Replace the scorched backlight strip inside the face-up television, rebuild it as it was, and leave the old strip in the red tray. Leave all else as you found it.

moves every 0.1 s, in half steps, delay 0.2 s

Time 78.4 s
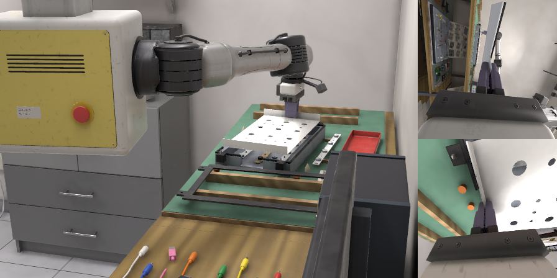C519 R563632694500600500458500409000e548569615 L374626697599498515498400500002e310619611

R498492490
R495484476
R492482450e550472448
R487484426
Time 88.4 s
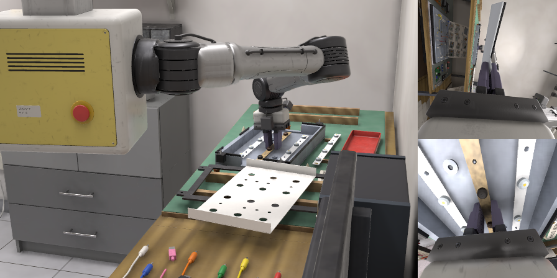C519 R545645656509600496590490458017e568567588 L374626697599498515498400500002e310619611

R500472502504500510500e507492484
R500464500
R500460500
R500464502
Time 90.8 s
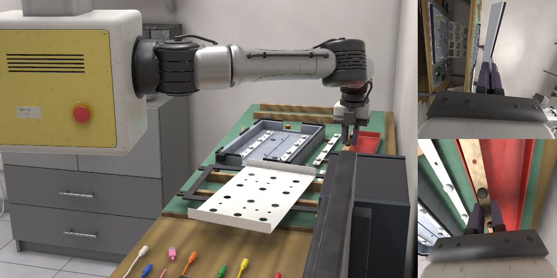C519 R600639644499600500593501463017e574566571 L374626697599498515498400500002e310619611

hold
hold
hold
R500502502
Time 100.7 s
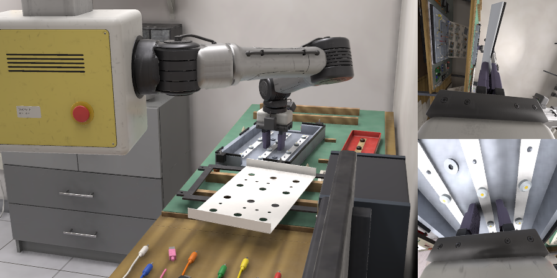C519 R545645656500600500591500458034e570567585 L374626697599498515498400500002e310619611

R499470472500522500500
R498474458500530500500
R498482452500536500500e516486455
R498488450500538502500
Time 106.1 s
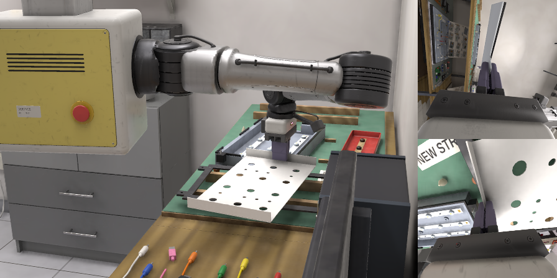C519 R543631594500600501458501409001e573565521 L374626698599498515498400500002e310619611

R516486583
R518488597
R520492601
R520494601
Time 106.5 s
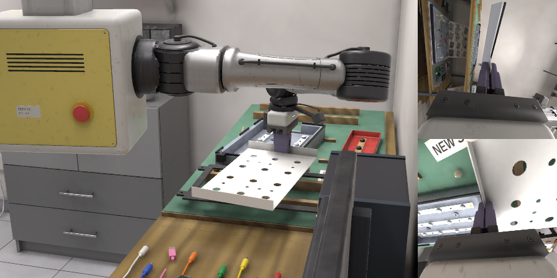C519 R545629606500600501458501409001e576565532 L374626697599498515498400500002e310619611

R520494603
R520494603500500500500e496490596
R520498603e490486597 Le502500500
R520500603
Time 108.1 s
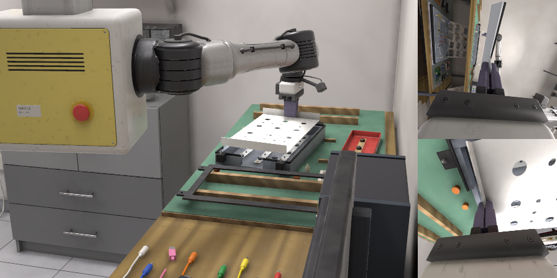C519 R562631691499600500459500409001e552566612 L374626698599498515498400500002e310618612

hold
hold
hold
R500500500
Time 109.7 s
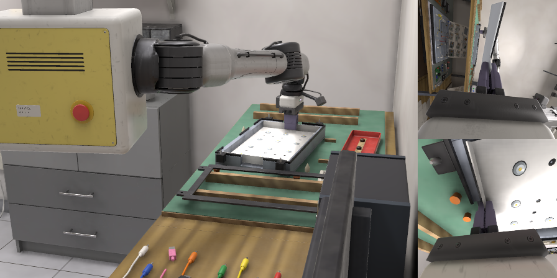C519 R562642694500600499459499409001e546574617 L374626697599498515498400500002e310619611

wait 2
R500500500500502500515
hold
R500500500500500500500
hold
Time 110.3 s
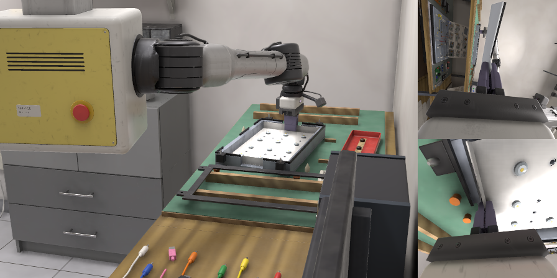C519 R562643694500600500458500409001e545575617 L374626697599498515498400500002e310619612

hold
hold
hold
hold
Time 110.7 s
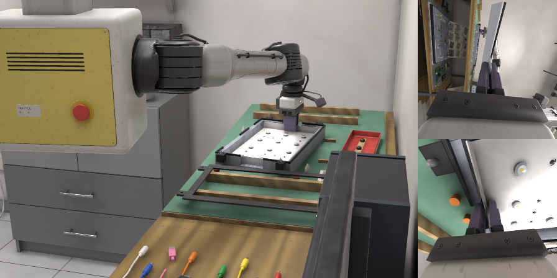C519 R562643694500600500458500409016e545575617 L374626697599498515498400500002e310619611

R498494500
R498482500
R488466503500500500510
R468454505
R442458506
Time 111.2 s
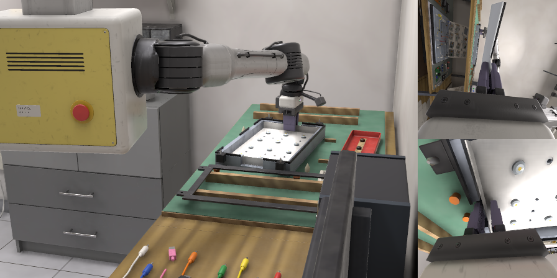C519 R562642694500600500458499409016e546574617 L374626697599498515498400500002e310619611

R416476508e504474498
R398492508e494478504
R390498509500500500500e487486513
R398504508e481494519
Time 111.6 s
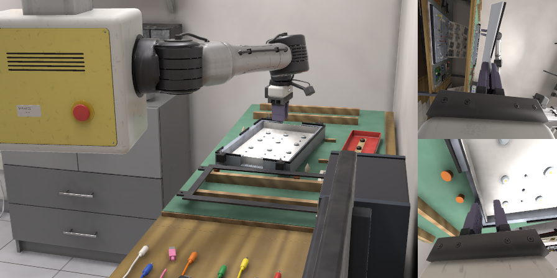C519 R551634695500600500458500409026e548568616 L374626698599498515498400500002e310619612

R412516508
R436522505
R464524502
R486518501
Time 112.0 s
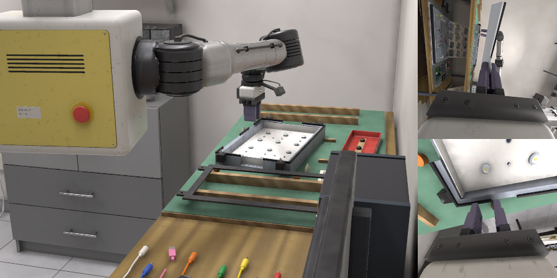C519 R529635696500600500458500409026e544567619 L374626698599498515498400500002e310619611

R498508502502500500500
hold
hold
R500506500
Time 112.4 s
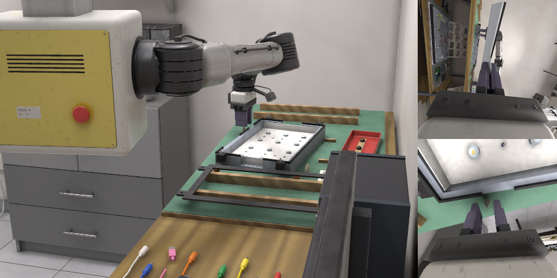C519 R524639696500600500458500409026e543569620 L374626697599498515498400500002e310619611

R500512500
R502522500
R500528500500500500481
R500524500
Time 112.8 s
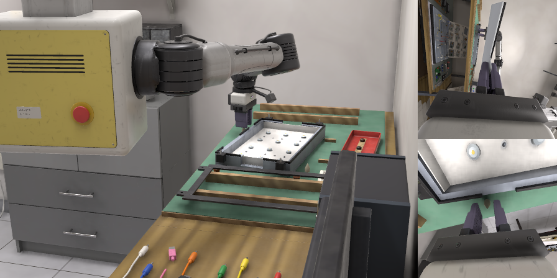C519 R524640696500600501458501409026e543569620 L374626697599498515498400500002e310619611

R500516502
hold
hold
hold
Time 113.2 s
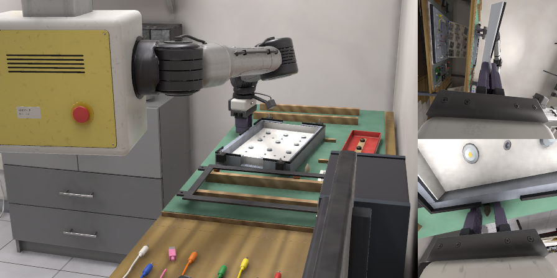C519 R525645696500600500458500409026e542572621 L374626697599498515498400500002e310619611

R500500500500500500494
R500500500500500500494
R500500500500500500494
hold
hold
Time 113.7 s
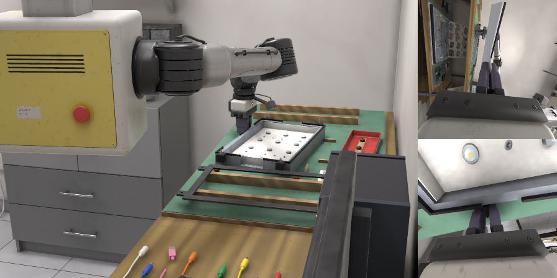C519 R525645696500600501458501409011e542572621 L374626697599498515498400500002e310619611

R500490502
R502476500
R506456496
R515444487e523462483
R531448473
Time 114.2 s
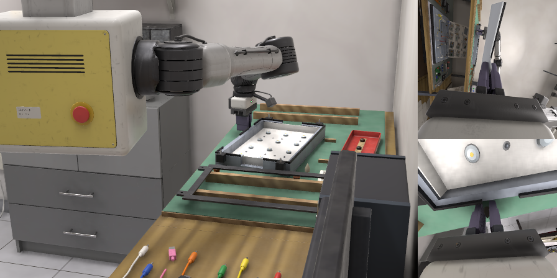C519 R525642696500600501458501409011e542571620 L374626697599498515498400500002e310619611

R546466458
R558494445
R562512441
R560526443
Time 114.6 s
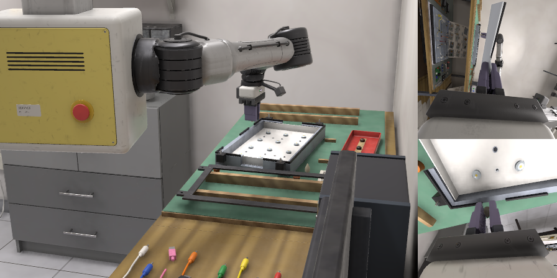C519 R533633689500600501458501409011e550565614 L374626698599498515498400500002e310618612

R554530452
R539524466
R521516481
R508506494
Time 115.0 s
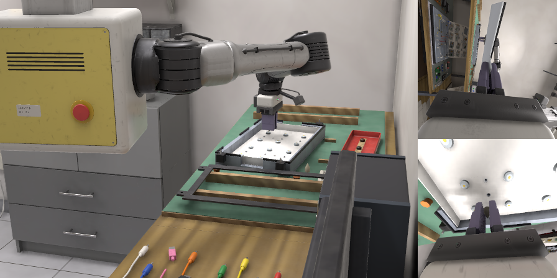C519 R545638678500600501458500409011e560566603 L374626697599498515498400500002e310618611

R502502498
R500500500
hold
hold
R500504502
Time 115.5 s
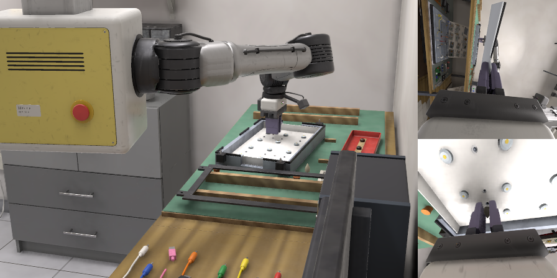C519 R547639676500600501458501409011e561567600 L374626697599498515498400500002e310618611

R500508502
R498512500
R498516498
R500520498e498502502
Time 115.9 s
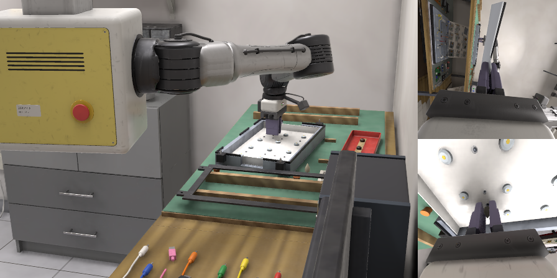C519 R547641676500600500458500409011e561567600 L374626698599498515498400500002e310618611

R500520500
R500514500
R500514498
R500516498
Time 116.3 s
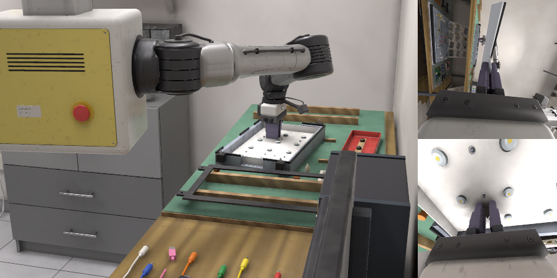C519 R546643676500600501458500409011e561568601 L374626698599498515498400500002e310619611

hold
hold
R500514498
R500512498
R500508500
R500502500
R500500500
R500498502500500500515
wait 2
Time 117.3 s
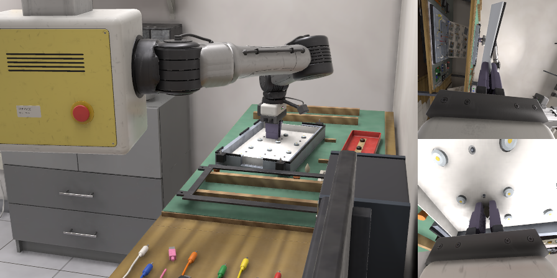C519 R546643676500600501458501409011e561568601 L374626698599498515498400500002e310619611

hold
hold
hold
hold
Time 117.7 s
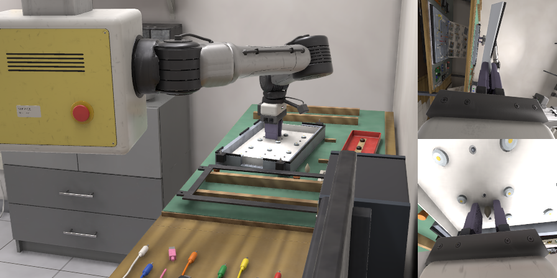C519 R547643676500600500458500409026e561568601 L374626698599498515498400500002e310619611

R500500500
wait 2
R500492500
R500482500
R502468500
R502460494
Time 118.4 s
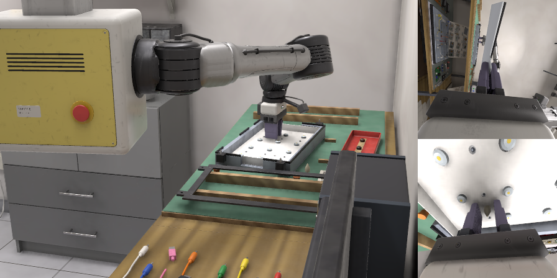C519 R546642676500600501458500409026e561568601 L374626697599498515498400500002e310619611

R507462474
R512474449
R517486427e537484434
R520496411
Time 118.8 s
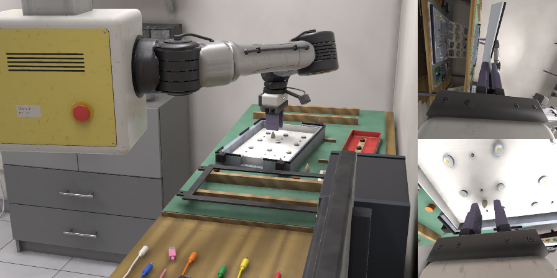C519 R548635672500600501458501409026e563565597 L374626698599498515498400500002e310619611

R524500405
R524500403
R522500403
R522500405
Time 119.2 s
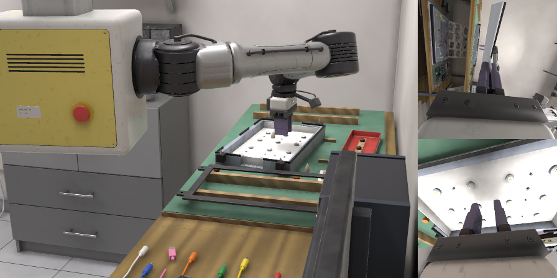C519 R552633653500600501458501409026e572563580 L374626697599498515498400500002e310619611

R522500405
R524500403
R524502403
R522504407
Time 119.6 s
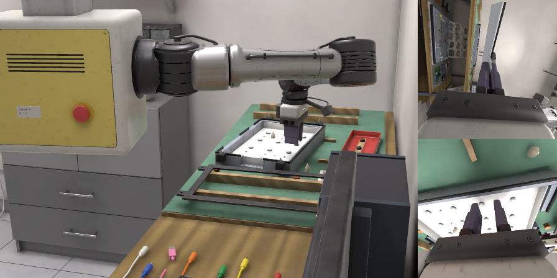C519 R557633633500600501458501409026e577564559 L374626698599498515498400500002e310619611

R518512417
R515520433
R510524458
R505522480
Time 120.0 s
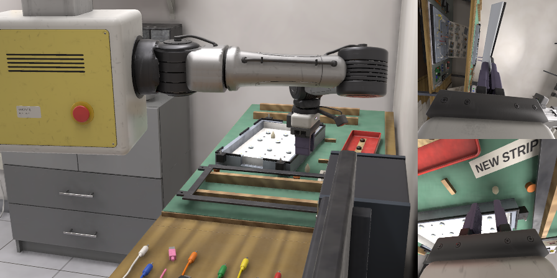C519 R562635614500600501458501409026e577565538 L374626697599498515498400500002e310619611

R502512494
hold
hold
R500506502
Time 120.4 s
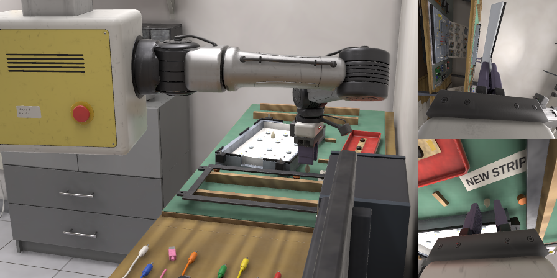C519 R563639609500600501458500409026e576565533 L374626698599498515498400500002e310619611

R500512502
R500522502
R498528502500500500481
R498524502
R500516500
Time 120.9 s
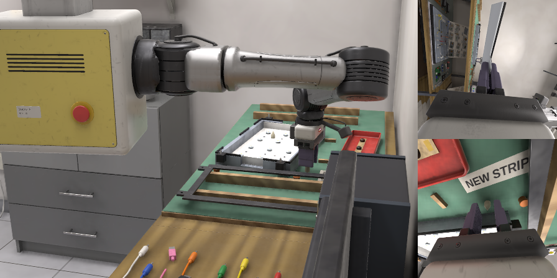C519 R563641609500600501458500409026e576565534 L374626698599498515498400500002e310619612

R502508500
hold
R500500502
R500500502500500500494
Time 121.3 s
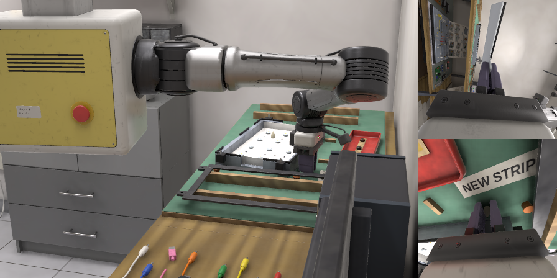C519 R563645609500600500458500409012e577565536 L374626697599498515498400500002e310619612

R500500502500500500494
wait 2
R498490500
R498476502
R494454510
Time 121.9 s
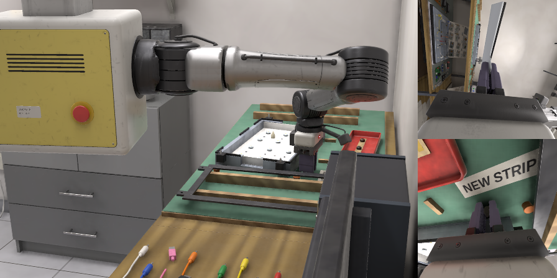C519 R563645609500600500458500409011e577565536 L374626697599498515498400500002e310619611

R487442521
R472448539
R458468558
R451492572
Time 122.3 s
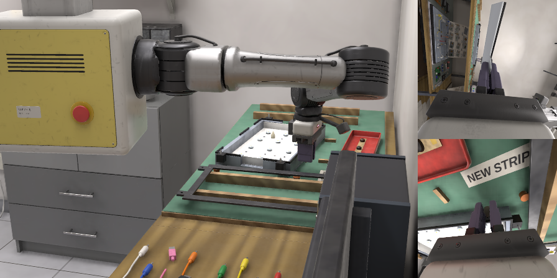C519 R561636611500600501458501409013e576564535 L374626697599498515498400500002e310619612

R449514576500500500494e502496596 Le504504500
R449528572500498500494
R455528564500500500494
R466526543
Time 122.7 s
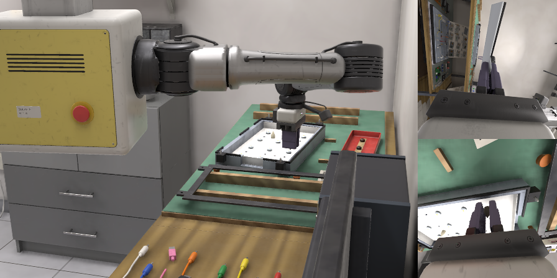C519 R552634625500600500458500409011e577564551 L374626698599498515498400500002e310619611

R479516527
R493508512
hold
hold
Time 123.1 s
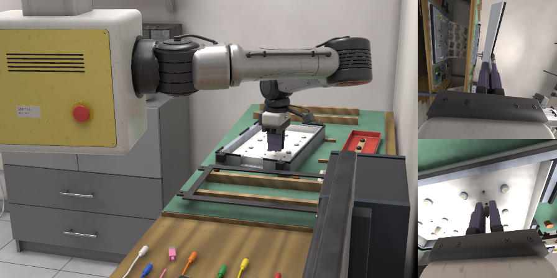C519 R544639635500600500458500409011e576564566 L374626698599498515498400500002e310619611

hold
R500504500
R500508500
R500514500
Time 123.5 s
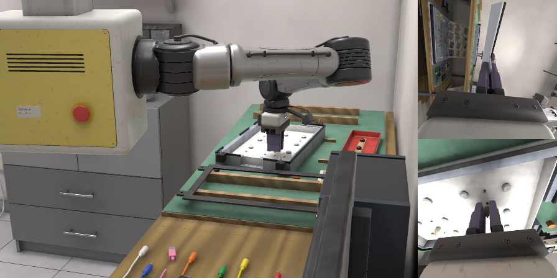C519 R544639636500600500458500409011e576565566 L374626697599498515498400500002e310619611

R498518500502498500500
R498518498
R498518498500500500500
R500514500
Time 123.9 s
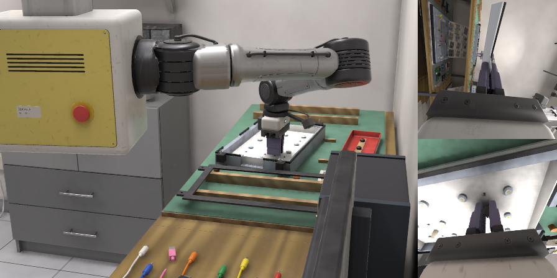C519 R544643636500600501459501409011e575565567 L374626698599498515498400500002e310619611

R500516498
hold
hold
R500514498
R500512498
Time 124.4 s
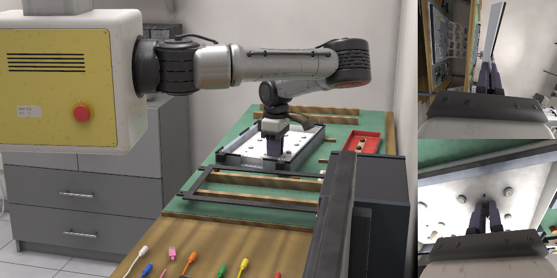C519 R544643636500600501459501409011e575566567 L374626698599498515498400500002e310619611

R500506498
R500502500
R500500500
R500498500500500500515
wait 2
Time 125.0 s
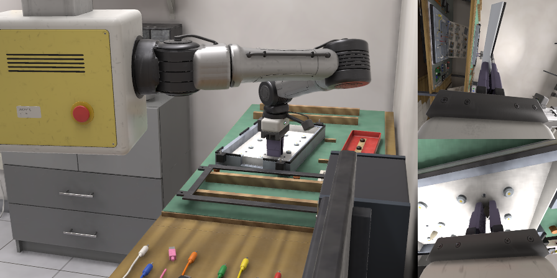C519 R544643636500600500459500409011e575566567 L374626697599498515498400500002e310619611

hold
hold
hold
hold
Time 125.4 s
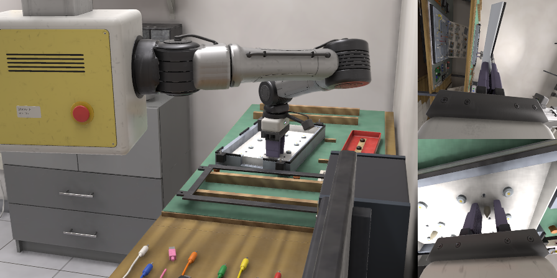C519 R544643636500600501459500409026e575566567 L374626697599498515498400500002e310619611

hold
R500492502 L508498504
R500482502 L518498509
R502466502 L537496516
R500454500 L549496522498500498500
R500448500 L557498524
